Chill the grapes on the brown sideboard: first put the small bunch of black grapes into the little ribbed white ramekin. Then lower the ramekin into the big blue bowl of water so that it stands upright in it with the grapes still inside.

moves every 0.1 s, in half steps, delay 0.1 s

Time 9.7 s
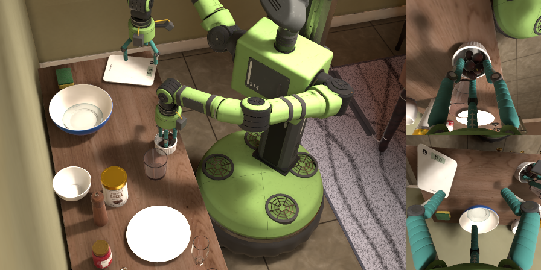C551 R463836604500600500579500438102e491784668 L485880552497600501591502541041e548812521

hold
L500500500500498500511
hold
hold
hold
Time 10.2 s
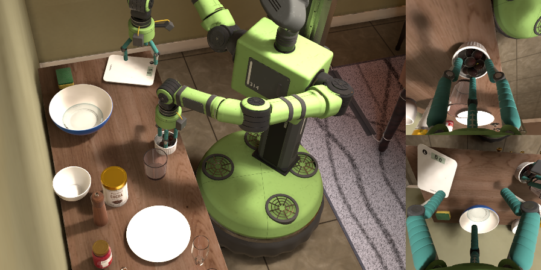C551 R463836604500600500579500438102e491784668 L485880552497600501591502541052e548812521

L500490500
L504474499e506476500
L510452493e513464493
L521430484
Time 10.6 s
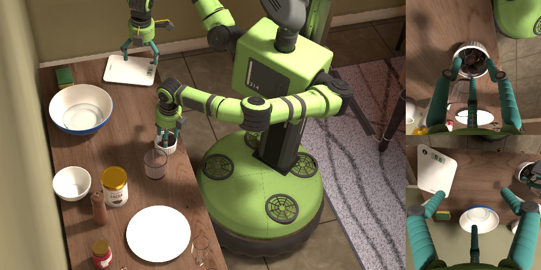C551 R463836604500600500579500438102e491784668 L485878552497600501591502541052e549811521

L536416471500500500538
L553410459
L567414448
L575420442
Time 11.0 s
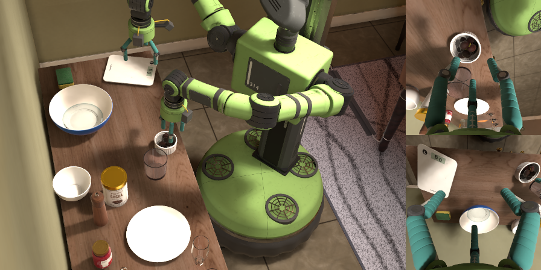C551 R463836604500600500579500438102e491784668 L490866548497600501591503541066e554802515

L577424438
L578426436
L577428438
L574432443
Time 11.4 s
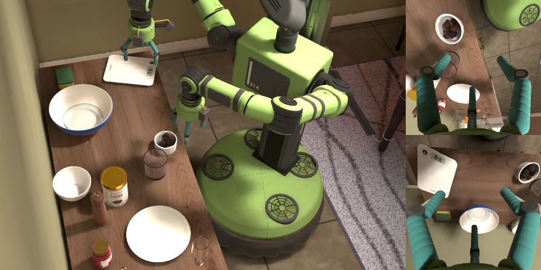C551 R463836604500600500579500438102e491784668 L503852538496600501591503541090e567794505

L564442454
L549456464
L532472475
hold
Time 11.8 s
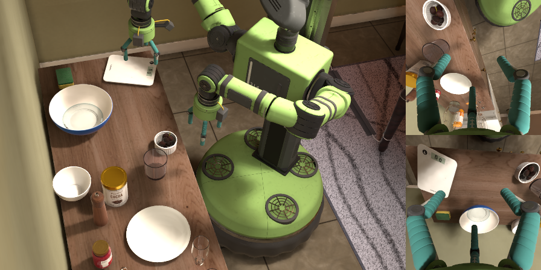C551 R463836604500600500579500438102e491784668 L515841530496600501591503541090e579789498

L507496496
hold
hold
hold
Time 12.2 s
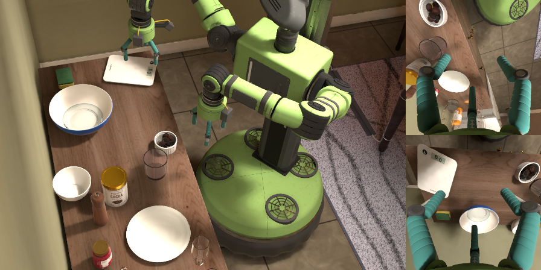C551 R463836604500600500579500438102e491784668 L517840528497600501591502541090e581789497

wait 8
R503506491
R511514474
R520530450
R531544424
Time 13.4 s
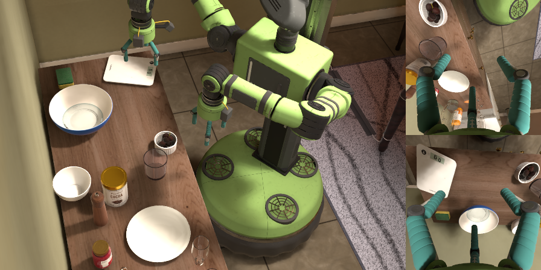C551 R463837603500600500578500438102e490784667 L517840528497600501591502541090e581789497

R538556406
R542562393
R546566386e465452386
R546568383e462462375
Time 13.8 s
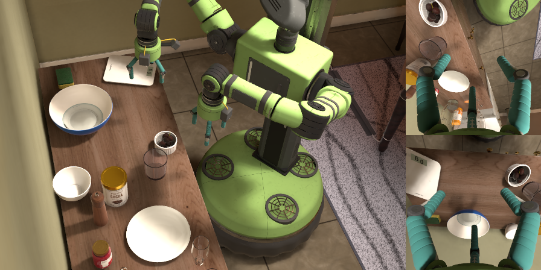C551 R469845588500600500579501438102e484779656 L517840528497600501591502541090e581789497

R549570383e452488371
R550572385e443516372
R548578390e441536377
R545582402e446552384
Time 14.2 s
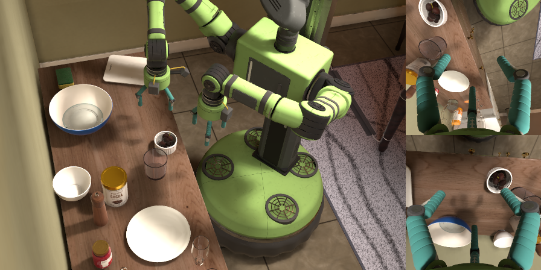C551 R477857569500600501579501438102e477775633 L517840528497600501591502541090e581789497

R535578423e452560406
R523568447e461558434
R511550472e472544462
R504528487e484526485
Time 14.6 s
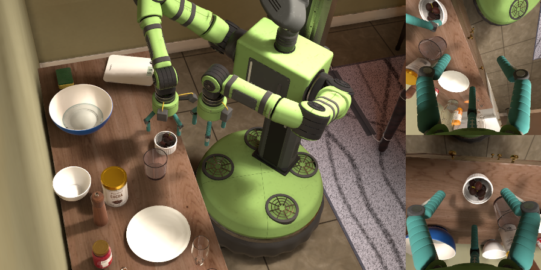C551 R484870555500600501579501438102e468783616 L517840528497600501591502541090e581789497

hold
hold
R500500500500500500500
hold
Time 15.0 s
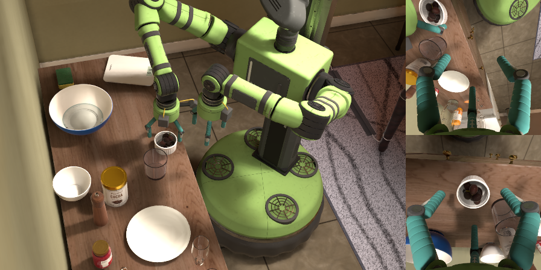C551 R484874553500600500579500438102e467786614 L517840528497600501591502541090e581789497

R499502501
R497514500
R497532500
R497550500
R497560500
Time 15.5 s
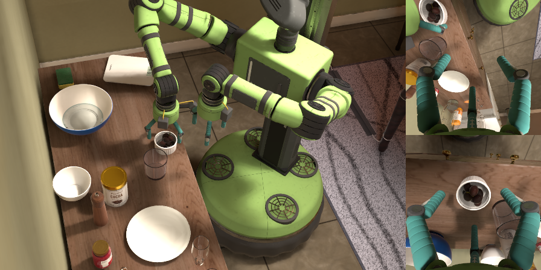C551 R484877553500600500578500438102e466787613 L517840528497600501591502541090e581789497

R497556500
R499544501
R500526500500500500500
R500512500
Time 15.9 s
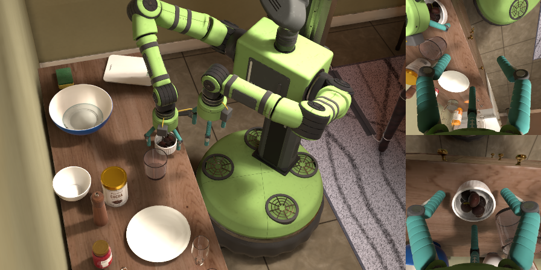C551 R483886553500600500578500438102e465791609 L517840528497600501591502541090e581789497

R500504500
R500502500500500500467
hold
hold
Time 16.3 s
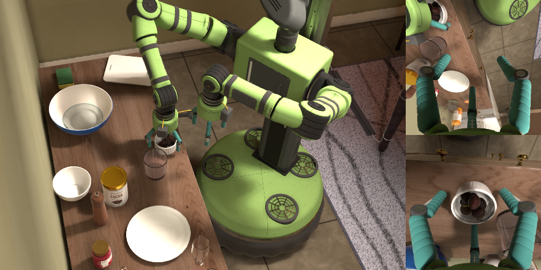C551 R483887553500600500579500438091e465791608 L517840528497600501591502541090e581789497

hold
hold
hold
R497478500
R493456502500500500490
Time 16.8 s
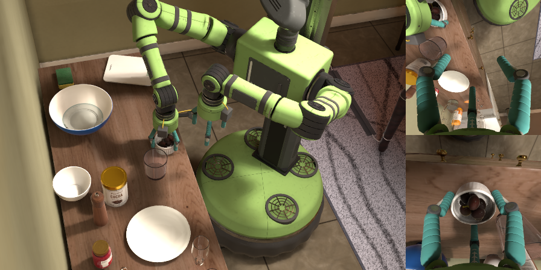C551 R484887553500600500579500438075e465791608 L517840528497600501591502541090e581789497

R485422505
R472400509
R452392515
R433398524
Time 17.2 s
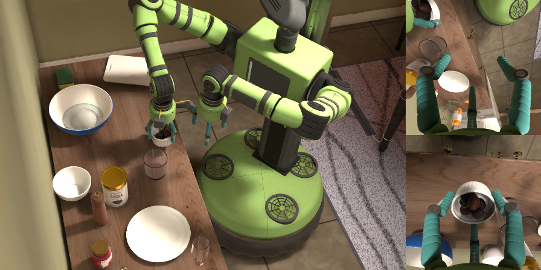C551 R480874554500600500579500438075e466788614 L517840528497600501591502541090e581789497

R413414530
R399430536e495518562
R389448540
R385460542
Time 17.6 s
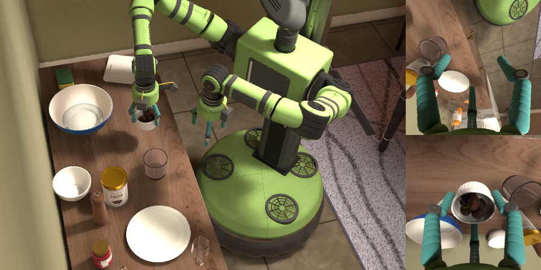C551 R465859559501600500579499438075e466787626 L517840528497600501591502541090e581789497

R379472542
R378480543
R375488543
R375492543
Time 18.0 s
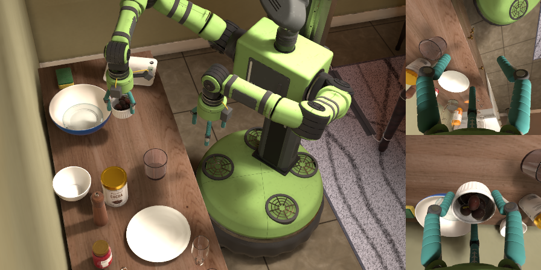C551 R445854566501600500579499438075e465792633 L517840528497600501591502541090e581789497

R373494542
R375500540
R380510538
R394522532
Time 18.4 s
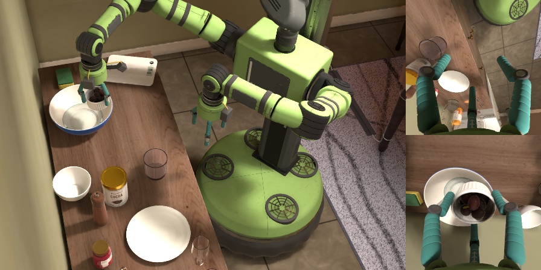C551 R424854573501600500579499438075e463795632 L517840528497600501591502541090e581789497

R423532523
R451536514
R476528508
hold
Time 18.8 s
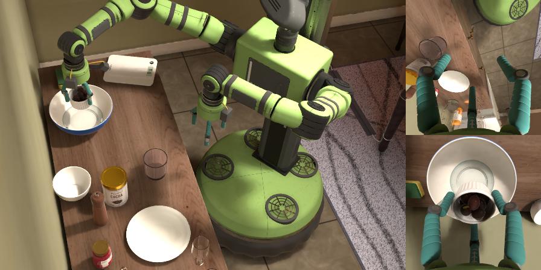C551 R411859577501600500579499438075e461798626 L517840528497600501591502541090e581789497

R497504500
hold
hold
hold
R500508500
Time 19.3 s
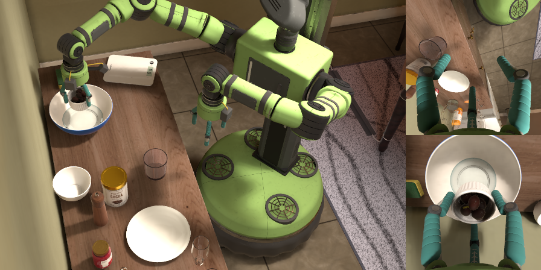C551 R411860577500600500579500438075e461799626 L517840528497600501591502541090e581789497

R500522500
R500538500
R500548500
R500558500499500501500
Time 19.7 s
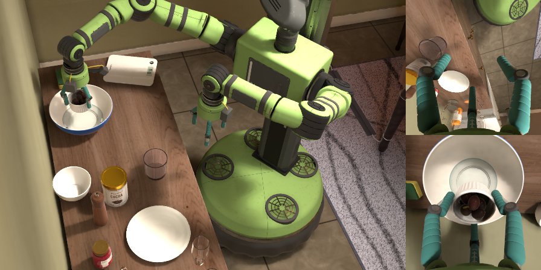C551 R411864577500600500579500438074e460800626 L517840528497600501591502541090e581789497

R500566500
R500568500
R500564500
R500554500
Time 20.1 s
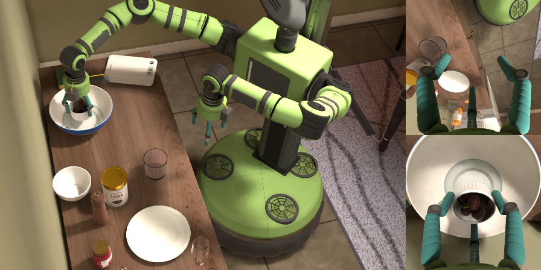C551 R410875577500600500579500438074e459804626 L517840528497600501591502541090e581789497

R500544500
R501532501
R501522501e500500494
R501512501
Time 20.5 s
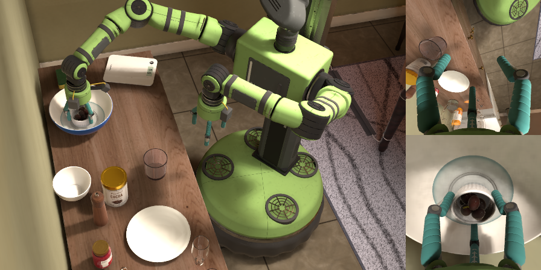C551 R410883577499600500579500438074e458807625 L517840528497600501591502541090e581789497

hold
R500504500
hold
hold
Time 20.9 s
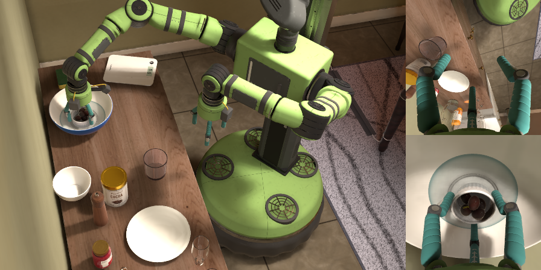C551 R411884577499600500578501438075e458806625 L517840528497600501591502541090e581789497

R500500500500500500500
hold
hold
hold
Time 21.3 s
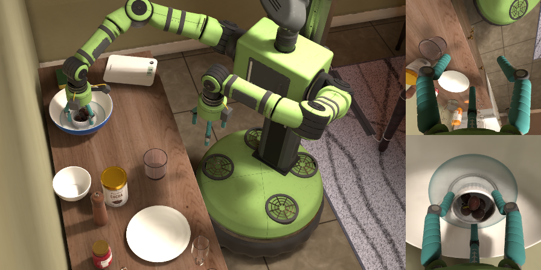C551 R411884577499600500578501438075e458806625 L517840528497600501591502541090e581789497

R500498500
hold
hold
hold
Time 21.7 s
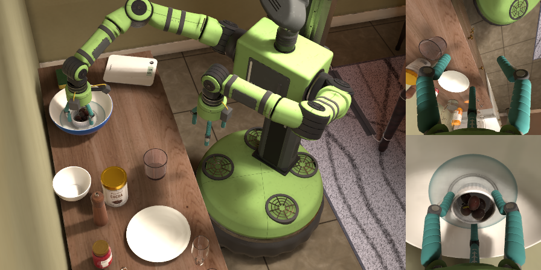C551 R411884577499600500578501438075e458806625 L517840528497600501591502541090e581789497

R500500500500500500513
hold
hold
hold
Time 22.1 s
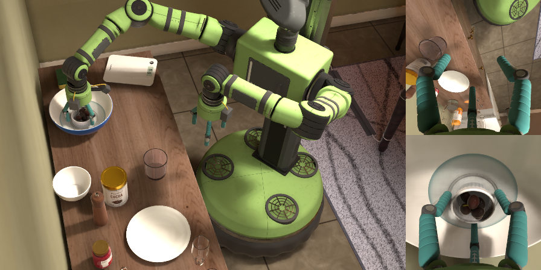C551 R411884577499600500578501438088e458806625 L517840528497600501591502541090e581789497

R500498500
R500486500501500499500
R500470500
R500444500
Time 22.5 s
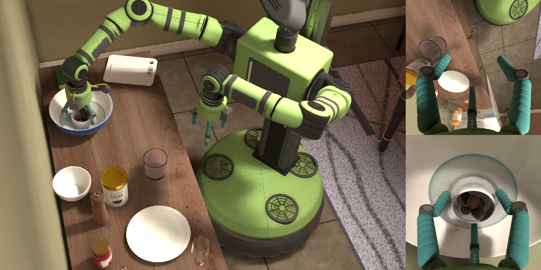C551 R411884577499600500578501438088e458806625 L517840528497600501591502541090e581789497

R503426500
R507418501 L500500500
R511420503
R519420507
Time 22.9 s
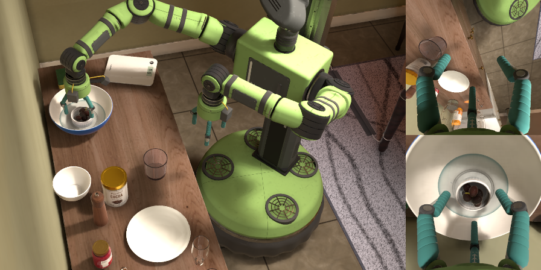C551 R411873577499600500578500438088e460802626 L517840528497600501591502541090e581789497

R524422509
R526428511
R523442508
R514464505
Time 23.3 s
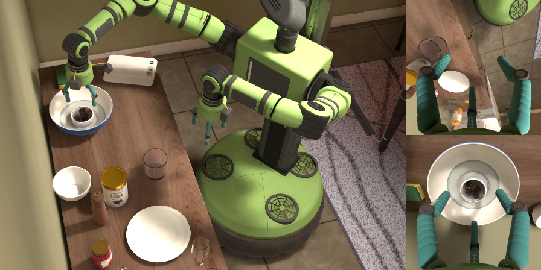C551 R414859579499600500578501438088e462797630 L517840528497600501591502541090e581789497

hold
hold
hold
hold
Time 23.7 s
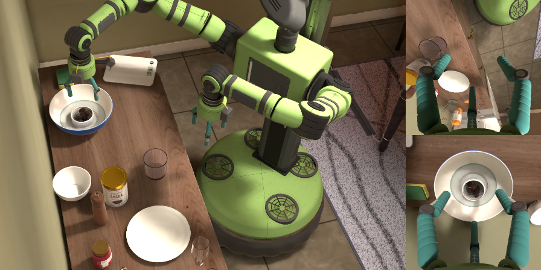C551 R416855579499600500578500438088e463795632 L517840528497600501591502541090e581789497

hold
hold
hold
hold
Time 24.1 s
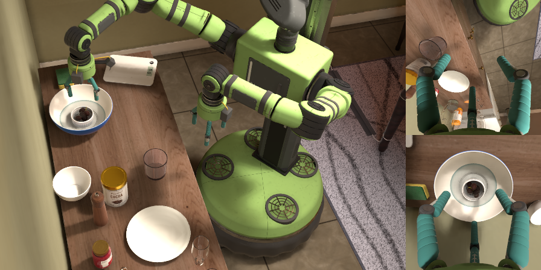C551 R416855579500600500578500438088e463795632 L517840528497600501591502541090e581789497

hold
hold
hold
hold
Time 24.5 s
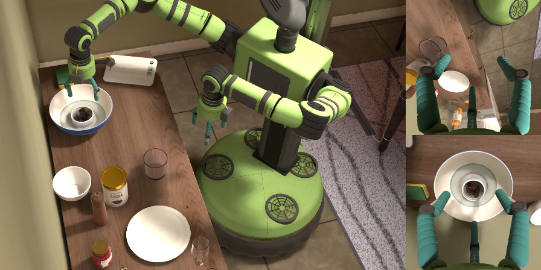C551 R416855579500600500578500438088e463795632 L517840528497600501591502541090e581789497

hold
hold
hold
hold
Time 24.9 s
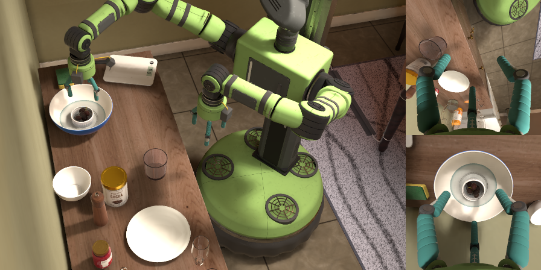C551 R416855579500600500578500438088e463795631 L517840528497600501591502541090e581789497

done
